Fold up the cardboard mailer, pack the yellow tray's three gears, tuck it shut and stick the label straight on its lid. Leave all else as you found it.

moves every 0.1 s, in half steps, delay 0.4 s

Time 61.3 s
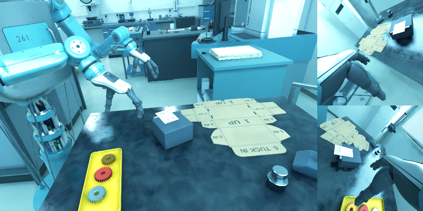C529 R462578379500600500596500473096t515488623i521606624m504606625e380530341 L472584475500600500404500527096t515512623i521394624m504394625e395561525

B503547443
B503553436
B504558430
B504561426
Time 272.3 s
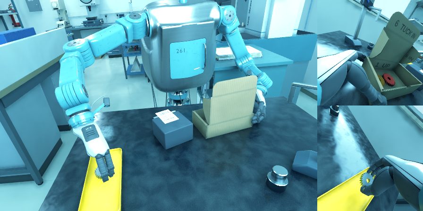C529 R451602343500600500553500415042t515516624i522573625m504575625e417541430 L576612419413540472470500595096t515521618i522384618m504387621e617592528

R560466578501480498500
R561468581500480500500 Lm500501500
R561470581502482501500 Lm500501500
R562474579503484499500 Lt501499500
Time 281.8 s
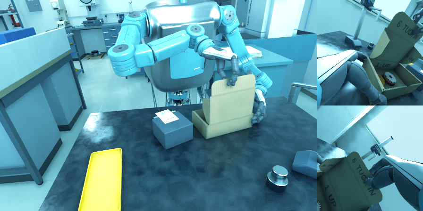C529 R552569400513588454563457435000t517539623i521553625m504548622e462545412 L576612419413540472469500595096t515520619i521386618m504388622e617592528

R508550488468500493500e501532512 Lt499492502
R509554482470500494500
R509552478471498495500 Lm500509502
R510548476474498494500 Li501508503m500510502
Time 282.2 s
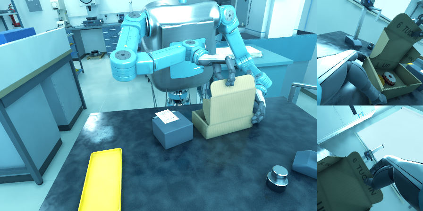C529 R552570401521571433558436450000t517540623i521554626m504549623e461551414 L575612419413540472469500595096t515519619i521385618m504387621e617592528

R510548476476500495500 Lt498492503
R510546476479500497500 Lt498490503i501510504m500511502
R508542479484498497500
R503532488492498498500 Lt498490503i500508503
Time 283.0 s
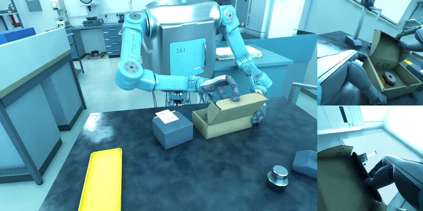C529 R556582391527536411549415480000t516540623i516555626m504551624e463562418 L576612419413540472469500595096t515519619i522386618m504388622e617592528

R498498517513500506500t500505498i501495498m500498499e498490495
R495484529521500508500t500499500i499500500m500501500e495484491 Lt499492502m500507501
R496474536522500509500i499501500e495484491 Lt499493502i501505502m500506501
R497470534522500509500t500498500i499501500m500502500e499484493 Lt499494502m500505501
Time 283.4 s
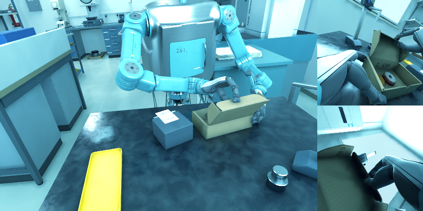C529 R556582391527535410549415481000t516541623i516555626m504551624e463562419 L576612419413540472469500595096t514519619i521385618m504388622e617592528

R495466533521500508500t500498500i500501500m500503500e502484492 Li501504502
R495466533522500506500t500494500i499508500m500507500e504484491 Li500505502
R494464530525500508500t499488501i501512498m500508500
R495460529529500509500t499483501i502513500m500512501
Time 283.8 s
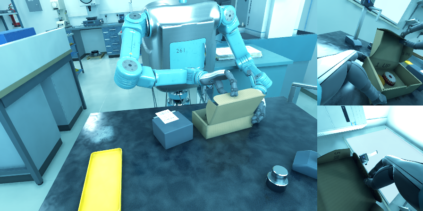C529 R555578397525547416553420471001t516539623i516558626m504553624e463560417 L576612419413540472469500595096t515519619i522385618m504387622e617592528

R496460527533500509500t499480501i504515500m500514501
R499462520535500510500i503512500m500517501
R504466502534500512500t500492500i503508499
R508470484534500512500e511462487
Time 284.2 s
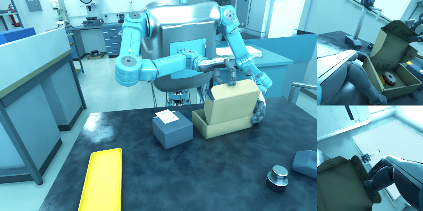C529 R553571404522563425557429458017t516531624i516566625m504561624e464556415 L576612419413540472469500595096t514520619i521385618m504388622e617592528

R511472472535500510500i501501500m501503500
R517474468535500510500i501500500
R530486470535500510500
R543502472533500509500
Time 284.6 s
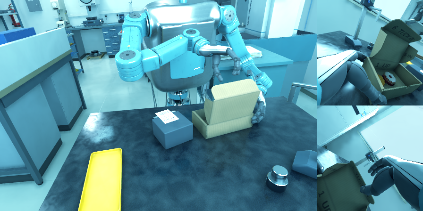C529 R553564407517581444562447442049t515515625i520579625m503578625e466551413 L576612419413540472469500595096t514520619i521385618m504388622e617592528

R552514474531500509500
R557520479530500508500
R561522480530500508500
R556522480527500509500
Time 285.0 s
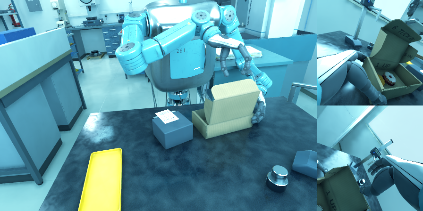C529 R558560402510594467565469431050t515514624i521580625m504580625e470544412 L576612419413540472469500595096t514520619i521385618m504388622e617592528

R536514486515500505500 Lt500493502i501504502
hold
hold
R500500500
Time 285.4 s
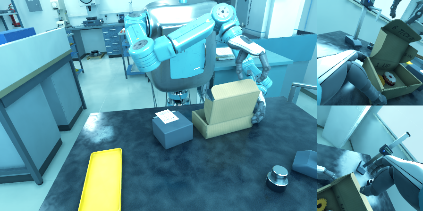C529 R570564398503599489566489426050t515514624i521580625m504580625e482543413 L576612419413540472469500595096t514520619i521385618m504388622e617592528

R501502503 Lt500491503i500507503m499508502
R494510517 Lt500483505i500512504m499511502
R489520532e487510500 Lt500482505i500513504
R485526540 Lt500480505i500513505m499513503
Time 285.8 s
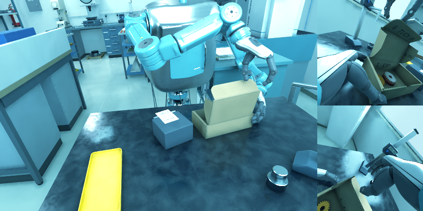C529 R573566397502600493566494426050t515514624i521580625m504580625e486542414 L576612419413540472469500595096t515519619i522384618m504387622e617592528

R485528544
R483536549500500500500t500499500
R482540556496500498500
R482548556490500497500
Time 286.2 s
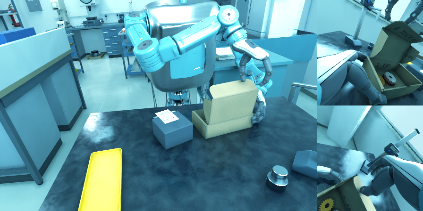C529 R572568401502600493567493426050t515514624i521580625m504580625e485544414 L576612419413540472470500595096t515519619i521387619m504388622e617592528

R485552550487500496500
R488552539482500496500
R491546527482500496500
R494542517485500495500t500499500
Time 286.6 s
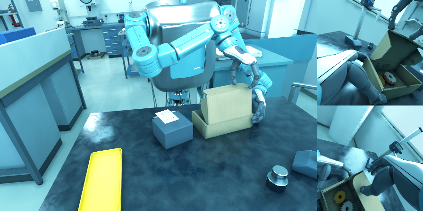C529 R569575411503600492566492426050t515515624i521580625m504580625e483549415 L576612419413540472469500595096t515518619i521386619m504388623e617592528

R497542510487500496500e493518505
R499536502
R500530496
R502526492502500501500
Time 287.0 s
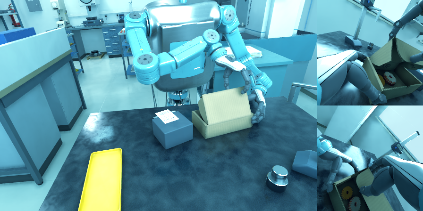C529 R566586420506597478566480428051t515514624i521580625m504580625e481557417 L576612419413540472470500595096t515518619i521385619m504388623e617592528

R503524488505500503500
R504518487508500502500 Lt499482504m500514502
R502514487t499502500i500499501
R501510489502500501500m500499500
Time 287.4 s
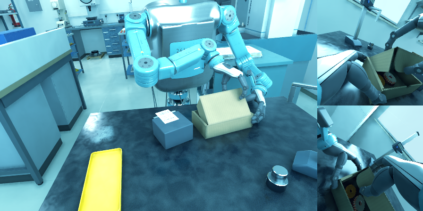C529 R566592420508596474566476429052t515512624i521580625m504580625e480560418 L576612419413540472470500595096t515518619i521385619m504388623e617592528

Rt500506500i500496500m500498500
Rt500508499i500495499
R500502496m500498499
hold
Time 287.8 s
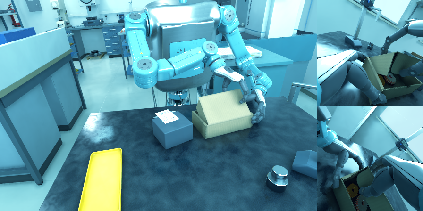C529 R567595419507597478566479428054t516511624i521581626m504580625e479561419 L576612419413540472470500595096t515517619i521385619m504388623e617592528

Rt500505500
Rt500503500i500497500
Rt500502500i500498500 Lt500487503i500510503m499511502
R498510499t500501500i500499500 Lt500496501i500503501m500504501
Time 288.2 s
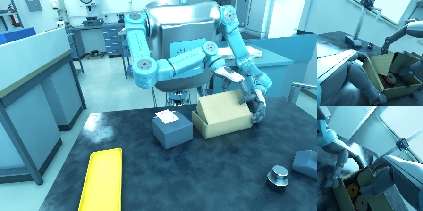C529 R567595419507597478566479428050t515514624i521580625m504577625e479561419 L576612419413540472470500595096t515517619i521385619m504388623e617592528

R496516505t500499500i500501500 Lt500501500i500499500m500499500
R494520513496502500500t500499500i500501500m500502500
R494522517489502499500i500501500 Lm500501500
R493522519489500499500t499501500i500499500m500501500 Lt500499500
R493520519494498499500 Li500503501
R486514515507498503500
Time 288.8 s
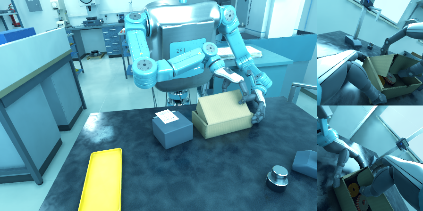C529 R566597419507597478566479428052t516512624i521582625m504577624e479562419 L575612419413540472470500595096t515518619i521383618m504386622e617592528

R479512512519498507500t499506500m500499500e482496496 Lt500497500i500503501m500502500
R474514508524500510500t499508500i500494500m500498500
R473514505525500508500t500508500i500494500m500497500 Lt499497501
R472512502525500508500t500498500i500496500m500500501 Lt500498501i500503501
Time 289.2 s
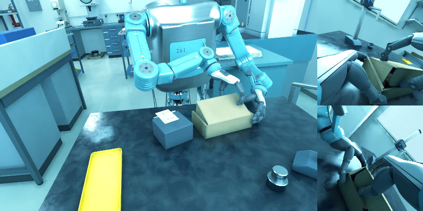C529 R565600423509595471565472429060t517509624i521586625m504582625e479565421 L576612419413540472470500595096t515520618i521383618m505386622e617592528

R474514499524500510500t500495500i500496500
R480514495518500509500 Lt499497501
R487510494513500506500 Lm500503501
Ri500500501
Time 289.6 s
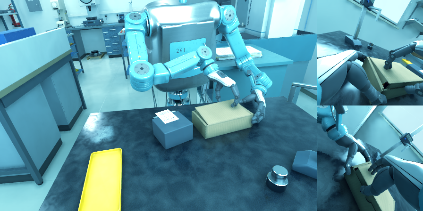C529 R560602426505599485566486426051t515517624i521585625m504581625e474565421 L575612419413540472470500595096t515519618i521384618m505386622e617592528

R495506496i500501500m499498500 Lt499496501i500503502
R497506496504502502500 Lm499503501
Rm499498500
Rm499498500 Li500504502
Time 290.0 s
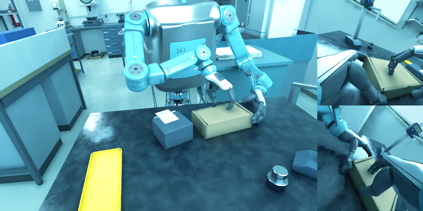C529 R556604426501600498567498425055t515512624i521581625m505583625e470565420 L575612419413540472470500595096t515519618i521384618m505386622e617592528

R499504497501500503500t500503500i500497500m500497500 Lt499499501i500501500m500500499
R499490497t500509500i500491500m500492500 Lt499504499i500498497m500496495
R499474497t500512500i500488500m500488500 L503500499t500504498i500497496m500495494
R501476498t500507500i500493500m500492500 L504500502t504506497i500496496m499494494
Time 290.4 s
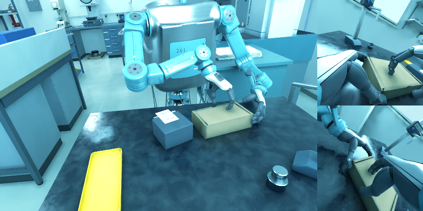C529 R556603426501600499566499425055t515512624i521582625m504583625e470565420 L575612419413540472470500595096t515519618i521383618m504386622e617592528

R500490500t500506499i500497499m500498499 Lt499505497i500497499m500496498
Rt500499500i500499500m500499500 L502500501t499503498i500500501m500498500
Rt500502500i500498500m500497500 L504498500t498501499
Rt500505499i500497500m500498500 L523492507i500501501
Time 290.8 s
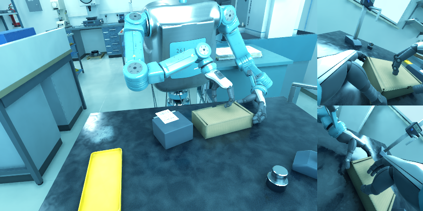C529 R555600426500600500566500425037t515521624i521572625m504574625e470564419 L576612419413540472470500595096t515522617i521382615m504382617e617592528

Rt501517497i500489498m500495499 L543484512
Rt499500500i500500501m500500501 L558478517
Rt500506499i500495499m500497500 L562474519
Rt499492502i500505501m500500501 L560468518497504496500
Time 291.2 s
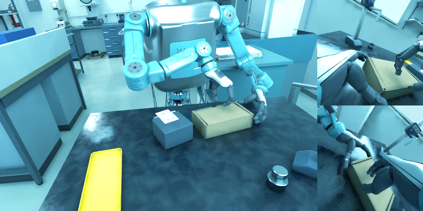C529 R555600426500600500566500425032t515523624i521570625m504571625e471563419 L577611420413540473470500595096t515526615i521381615m504379616e618592528

L555464515496510494500
L540468508494516488500
L525476503493522483500
L516480499489526481500
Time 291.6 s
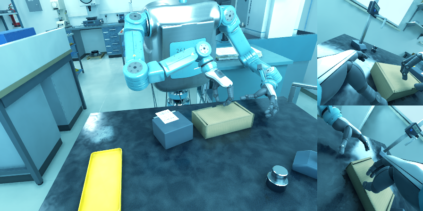C529 R555600426500600500566500425021t515530623i521565625m504569625e471563419 L589606423413541473470500595096t515526615i521380615m504380616e624588531

L514482498489526481500
L510488498494516488500
hold
hold
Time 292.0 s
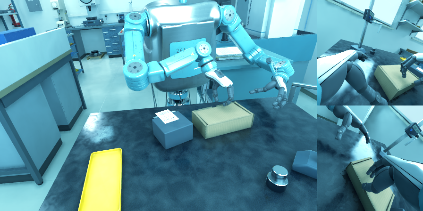C529 R555600426500600500566500425028t515525624i521569625m504569625e471563419 L597600425414548482483507598096t515526615i521380615m504380616e630583530

R500498500
R500488500e499512515 L498490499e493496501
R500470500e500520538 L497472501498500499500e487484500
R499456502e501514549 L499454502e485470499
R499450502e504506551 L499448502e486464498
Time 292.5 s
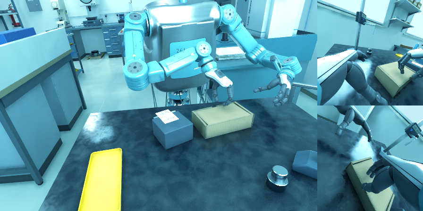C529 R555600426500600500566500425028t515525624i521569625m504569625e471563419 L599598425416553488494512599096t515526615i521380615m504380616e632581526

R500452500e507502550 L500450500e488464497
R501460498e508500548 L501458498e487466496
R501472498e505498549 L501472498502500501500e484468497
Re505508545 L500490500e484482497
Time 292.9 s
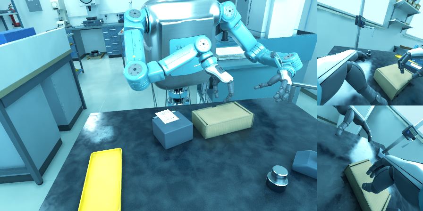C529 R555594426500600500566500425028t515525624i521569625m504569625e471566425 L598593425416553488494513599096t515526615i521380615m504380616e630578526

hold
hold
hold
hold
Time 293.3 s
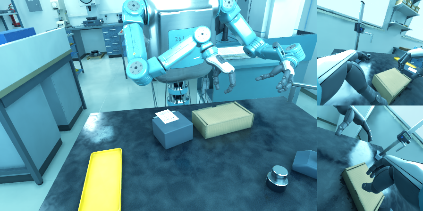C529 R556585426500600500566500425028t515525624i521569625m504569625e472565436 L598583425416553488493512599096t515526615i521380615m504380616e627571525

R476508499488504492500
R450516494477506484500
R435520493474508481500
R431520496474508481500
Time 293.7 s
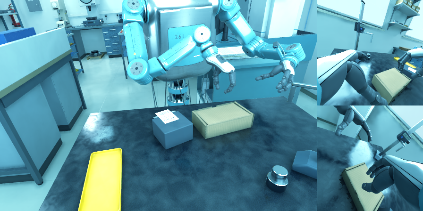C529 R556585425500600500566500425028t515525624i521569625m504569625e473567439 L598584425416553488494512599096t515526615i521380615m504380616e626570525

R429520499471508482500
R424520501471508482500
R417518502473508482500
R413518505473508482500
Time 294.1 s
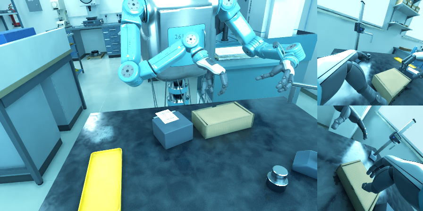C529 R547588424509599487563484424028t515525624i521569625m504569625e459570442 L598584425416553488494512599096t515526615i521380615m504380616e626570525

R410518507472510480500e392464559
R407518508472510480500
R406518510471508482500
R407518513470508483500
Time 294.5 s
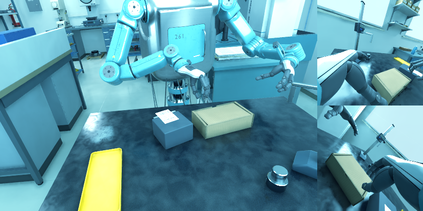C529 R531591423520592466554460426028t515525624i521569625m504569625e435570453 L598584425416553488494512599096t515526615i521380615m504380616e626570525

R409516514471508482500e444450533
R411514515471508482500
R419514516471508482500
R431514513474508481500
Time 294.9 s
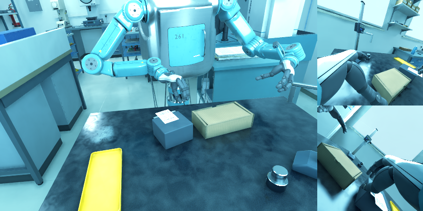C529 R512595425530579447543439433029t515525624i521569625m504569625e414561466 L598584425416553488494512599096t515526615i521380615m504380616e626570525

R464522492482506487500
R494530471490504493500
R507520472
R503506488
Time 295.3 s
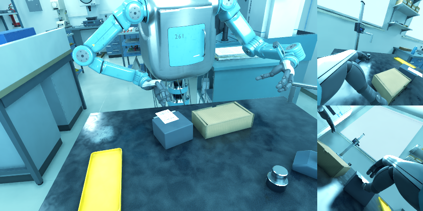C529 R493598428536562430530422446029t515525624i521569625m504569625e404552472 L598584425416553488494512599096t515526615i521380615m504380616e626570525

L500500500
hold
R501500498 Lt500497502i500503502m500502502
R507500486 Lt500492505i500508506m500508506
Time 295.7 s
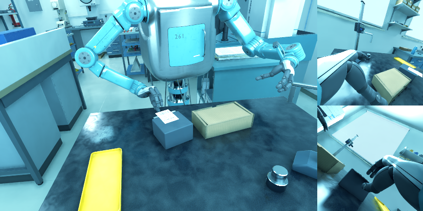C529 R489602424538553424523415453029t515525624i521569625m504569625e406555473 L598584425416553488494512599096t515526615i521380615m504380616e626570525

R515502474497500501500 Lt501488507i500512508m500512508
R517502470 Li500513507m500513507
R512500475 Li500515505m500513504
R510498478 Lt500495502i500514502m500513501
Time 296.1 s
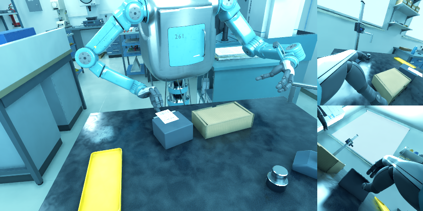C529 R489602424538553424523415452029t515525624i521569625m504569625e406555473 L598584425416553488494512599096t515525616i521382616m504380617e626570525

R509500482 Lt500492503i500509501m500511500
R505500489 Lt500489502i500509500m500512500
Li500512500m500512500
Lt500493500i500512500m500512500
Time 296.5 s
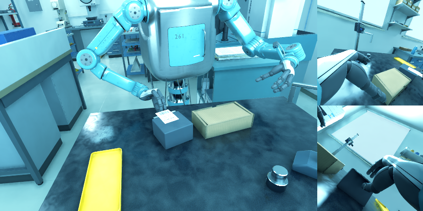C529 R492602418537552423524415453029t515525624i521569625m504569625e408557471 L598584425416553488494512599096t516514622i521398625m504396625e626570525

Lt499491500i500512500m500512500
Lt499488500i500512500m500512500
Lt500488500i500512500m500512500
Rt500502500i500499500m500498500 Lt500489500i500512500m500512500
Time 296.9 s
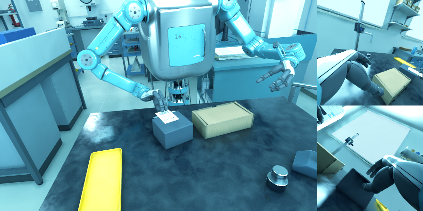C529 R493602416537552423524415453029t515525624i521569625m504569625e409558471 L598584425416553488494512599076t516503624i521412625m504411625e626570525

Rt500506500i500496500m500495500 Lt500489500i500505500m500505500
Rm500495500 Lt500489500i500505500m500505500
Rt500505500i500495500m500494500 Lt500489500i500502500
Rt500504500i500495500m500494500 Lt501500500m500501500
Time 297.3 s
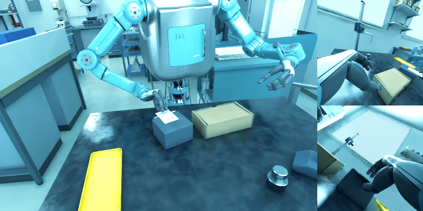C529 R493602416537552423524415453028t515525624i521569625m504569625e409558471 L598584425416553488494512599049t515491624i521427625m504426625e626570525

Rt500504500i500495500m500494500 Lt501493499i500506499m500504499
Rt500505500i500495500m500494500 Lt500497500i500501500m500501500
Rt500505500i500495500m500494500 Lt500495500i500499500
Rt500505500i500495500m500494500 Lt500497500i500500499m500501500
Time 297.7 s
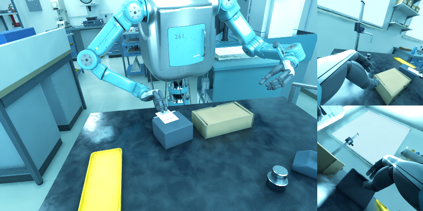C529 R493602416537552423524415453017t515531624i521564625m504562626e409558471 L598584425416553488494512599031t515479625i521433625m504432625e626570525

Rt500505500i500495500m500494500 Lt500498500i500498500m500499500
Rt500506500i500495500m500499499
Rt500503500i500495500
Rt501507497i500497498m500495497
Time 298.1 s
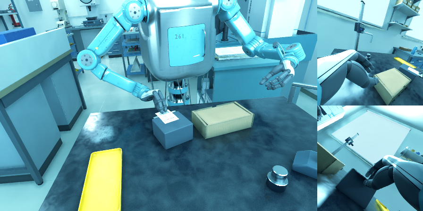C529 R493602416537552423524415453005t515536625i521558625m504555626e409558471 L598584425416553488494512599026t516475624i521434625m504433625e626570525

Rt502514494i499492496m501492497
Rt503521491i499488494m501490496
Rt502518493
Rm500490496
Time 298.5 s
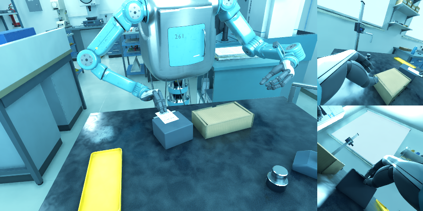C529 R493602416537552423524415454002t515537626i521554626m504555626e409558471 L598584425416553488494512599026t516474624i521433625m504433625e626570525

hold
hold
R501500498 L494500495495510491500
R501492498 L486502489491522482500
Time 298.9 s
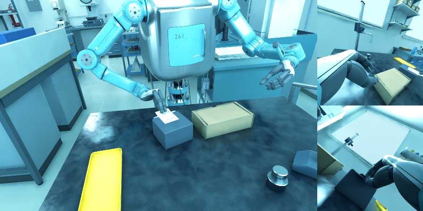C529 R493602416537552423523414454000t515542623i521553625m504554626e409558471 L598584425416553488494512599026t516474624i521433625m504433625e626570525

R502484496 L483502485488526479500
R503478495 L485502486488526479500
R503470493 L484502488488526479500
R504466491 L484504488488526479500
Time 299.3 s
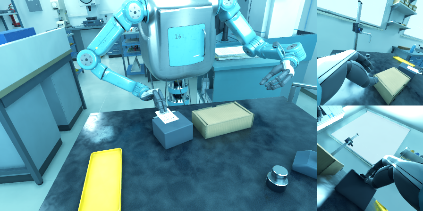C529 R493601416537552423524414454000t515541623i521553625m503553626e409558471 L598584425418556491499514599026t516474624i521433625m504433625e626570524

R505464489 L484504488488526479500
R509458491 L484504488488526479500
R524452496500502500500 L482504487490526480500
R544450501500504500500e516518490 L481502489491526478500
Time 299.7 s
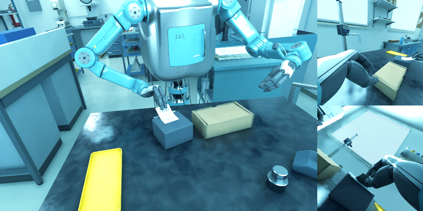C529 R494597415537552423524415453000t515542623i521552625m503552626e408556470 L595585422426567500518521596026t516474624i521433625m504433625e627568515

R568470506500506500500 L483502489489526477500
R588492507500506500500 L484504488488526479500
R597504507501508498500 L482504487487526480500
R598506508501508498500 L481504489488526479500
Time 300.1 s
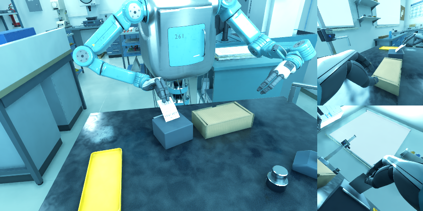C529 R498586413536552423523415453000t515542623i521552625m503552626e407554468 L591586420439579508543524587026t516474624i521433625m504433625e626565507

R598506509500508500500e601566507 L483504489488524479500
R598506509500508500500e605554504 L483502489490526480500
R596504509500508500500 L483504489490526480500
R596504509502508501500 L480504490488526479500
